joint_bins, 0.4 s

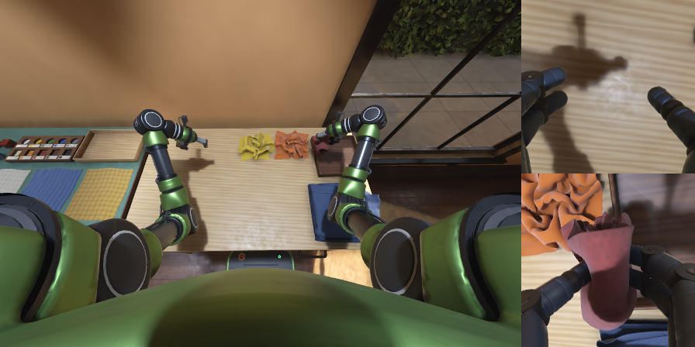R joints 21 24 92 55 -109 88, 625 -305 964, 28 13 -95, -2 -99 -15, 16, tips 0 -17 144, 12 17 146, -12 17 145. L joints 19 18 106 48 -113 89, 584 297 981, 31 0 -95, 0 -100 0, 71, tips 0 44 146, 12 -44 147, -12 -44 147. Torso joints 638. Base. Head 0 62. Camera 99 0 1625, 47 0 -88, 0 -100 0

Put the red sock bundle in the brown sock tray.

146 147 85 124 122 99 2 128 128 128 128 128 128 128 128 128 128 128 128 128 128 128 145 128 128 128 128 128 128 128 128 128 128 128 128 128 128 128
